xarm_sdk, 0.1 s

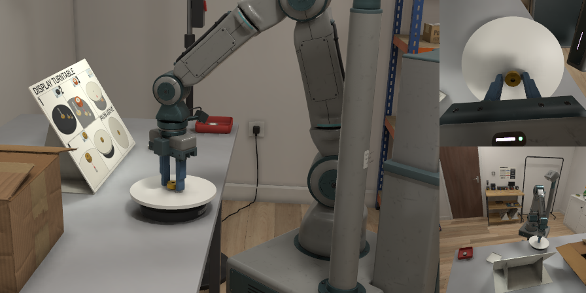R 380 187 69, 0 -1 -100, -100 -8 0, 38. Base. Camera -662 1036 580, 69 -66 -30, -69 -73 2
arm.set_servo_cartesian([380.1, 187.5, 68.5, -180.0, -0.3, -85.5])
arm.set_gripper_position(292)
base.move(0.0, 0.0, 0.0)

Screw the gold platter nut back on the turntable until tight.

arm.set_servo_cartesian([379.9, 187.6, 68.5, -180.0, -0.3, -57.0])
